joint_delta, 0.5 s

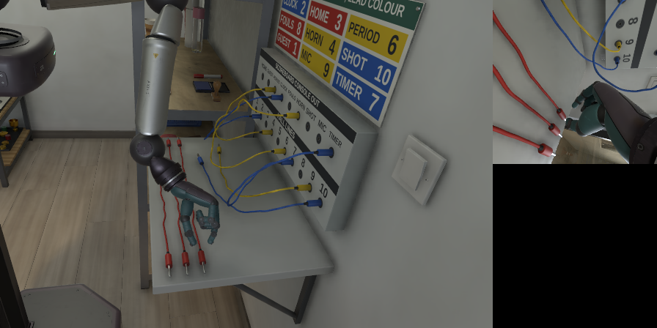R joints -11 89 -28 104 20 -46 -14, 473 -225 46, 0 -64 -76, 100 1 0, 13, tips 15 27 125, 15 67 125, 6 43 74, -10 40 66, -21 39 59. Torso joints 941. Base. Camera 350 -807 607, 28 81 -51, 96 -25 13

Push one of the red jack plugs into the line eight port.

R515533501464507502498501t500499499i499500500m500500500r500500500l500500500 B500500500
